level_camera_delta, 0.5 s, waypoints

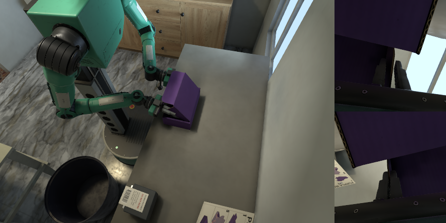R -41 872 517, 90 16 -40, 41 -8 91, 2. L 32 871 721, 96 15 -23, 23 7 97, 17. Base. Camera 1812, -7 85 52, 100 9 0

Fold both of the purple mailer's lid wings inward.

R498505501497500495498 L457502514500499499508 B500500500
